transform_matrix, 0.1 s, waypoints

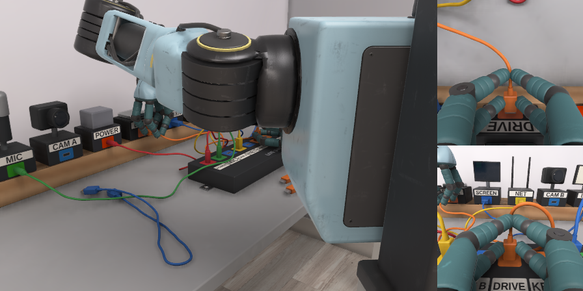R 597 102 79, 66 75 2, 75 -66 4, 0, tips 19 -2 130, 19 7 131, -19 13 131, -19 -13 131. L 586 369 77, 1 0 -100, -75 66 0, 0, tips 18 7 132, 19 -8 132, -19 -13 131, -19 13 131. Base. Camera -405 267 369, 95 -6 -32, -6 -100 0
right matrix: -0.040 0.749 0.661 0.597 0.015 -0.661 0.750 0.102 0.999 0.040 0.015 0.079; gripper: 0.000; thumb: 0.019 -0.002 0.130; index: 0.019 0.007 0.131; middle: -0.019 0.013 0.131; ring: -0.019 -0.013 0.131
left matrix: -0.664 -0.747 0.009 0.586 -0.747 0.664 0.003 0.369 -0.008 -0.004 -1.000 0.077; gripper: 0.000; thumb: 0.018 0.007 0.132; index: 0.019 -0.008 0.132; middle: -0.019 -0.013 0.131; ring: -0.019 0.013 0.131
base: 0.000 0.000 0.000

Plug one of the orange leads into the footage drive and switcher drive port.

right matrix: -0.033 0.760 0.649 0.598 0.020 -0.649 0.760 0.102 0.999 0.038 0.006 0.078; gripper: 0.001; thumb: 0.019 0.030 0.104; index: 0.019 -0.037 0.088; middle: -0.019 -0.032 0.092; ring: -0.019 0.032 0.093
left matrix: -0.664 -0.748 0.018 0.588 -0.747 0.664 0.014 0.371 -0.023 -0.004 -1.000 0.076; thumb: 0.019 -0.029 0.104; index: 0.019 0.040 0.086; middle: -0.019 0.032 0.092; ring: -0.019 -0.033 0.092
